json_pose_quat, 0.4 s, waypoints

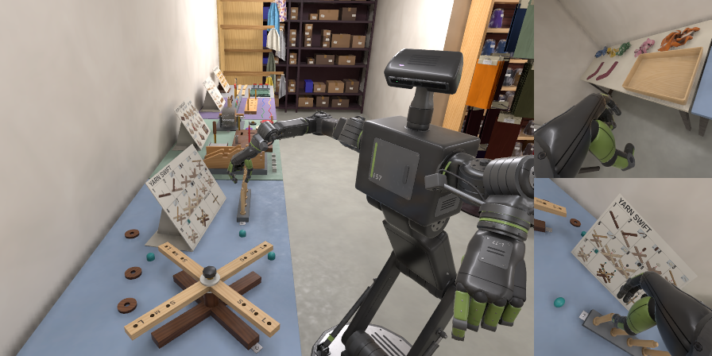R 342 -515 191, 1 1 -100, 89 -46 1, 28, tips 15 25 125, 24 68 125, 6 68 125, -10 40 66, -21 39 60. L 441 437 374, 0 0 -100, -90 -43 0, 38, tips 15 -11 114, 15 -83 115, 6 -43 74, -10 -40 66, -21 -39 59. Base. Camera 880 615 772, -46 -79 -42, -87 50 1
{"right": {"position": [0.342, -0.515, 0.191], "rotation": [0.000, 0.854, 0.520, 0.006], "gripper": 0.028, "thumb": [0.015, 0.025, 0.125], "index": [0.024, 0.068, 0.125], "middle": [0.006, 0.068, 0.125], "ring": [-0.010, 0.040, 0.066], "little": [-0.021, 0.039, 0.060]}, "left": {"position": [0.441, 0.437, 0.374], "rotation": [0.002, 0.846, -0.533, 0.002], "gripper": 0.038, "thumb": [0.015, -0.011, 0.114], "index": [0.015, -0.083, 0.115], "middle": [0.006, -0.043, 0.074], "ring": [-0.010, -0.040, 0.066], "little": [-0.021, -0.039, 0.059]}, "base": [0.000, 0.000, 0.000]}

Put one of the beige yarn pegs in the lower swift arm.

{"right": {"position": [0.295, -0.580, 0.187], "rotation": [0.001, 0.866, 0.500, 0.003], "thumb": [0.015, 0.026, 0.124], "index": [0.024, 0.069, 0.125], "ring": [-0.010, 0.041, 0.067]}, "left": {"position": [0.440, 0.436, 0.374], "middle": [0.006, -0.043, 0.073]}}
